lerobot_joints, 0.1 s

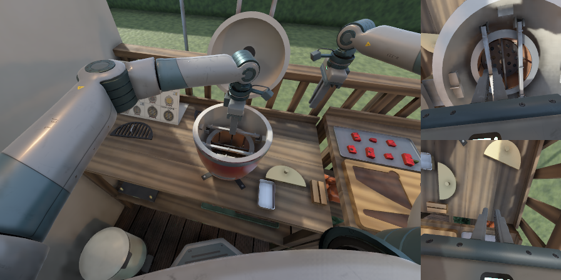R joints 96 66 -98 87 -88 87 -45, 606 -531 257, 0 0 -100, 91 -41 0, 17. L joints 86 -6 -91 80 86 -89 -28, 549 -176 217, 0 1 -100, -91 41 0, 10. Torso joints 720. Base. Head -9 52. Camera 130 -16 718, 60 -10 -79, -16 -99 0
{"right_j1.pos": 96.2, "right_j2.pos": 65.9, "right_j3.pos": -98.4, "right_j4.pos": 87.2, "right_j5.pos": -87.7, "right_j6.pos": 87.1, "right_j7.pos": -45.0, "right_grip.pos": 13, "left_j1.pos": 86.4, "left_j2.pos": -6.3, "left_j3.pos": -91.2, "left_j4.pos": 80.4, "left_j5.pos": 86.2, "left_j6.pos": -88.8, "left_j7.pos": -27.7, "left_grip.pos": 7, "t1.pos": 720.1, "forward.pos": 0.0, "left.pos": 0.0, "turn_left.pos": 0.0, "pan.pos": -9.4, "tilt.pos": 51.9}

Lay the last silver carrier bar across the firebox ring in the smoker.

{"right_j1.pos": 96.2, "right_j2.pos": 65.9, "right_j3.pos": -98.4, "right_j4.pos": 87.1, "right_j5.pos": -87.7, "right_j6.pos": 87.1, "right_j7.pos": -45.0, "right_grip.pos": 13, "left_j1.pos": 86.2, "left_j2.pos": -6.3, "left_j3.pos": -91.3, "left_j4.pos": 80.4, "left_j5.pos": 86.1, "left_j6.pos": -88.7, "left_j7.pos": -27.1, "left_grip.pos": 0, "t1.pos": 720.1, "forward.pos": 0.0, "left.pos": -0.1, "turn_left.pos": 0.0, "pan.pos": -9.3, "tilt.pos": 51.9}
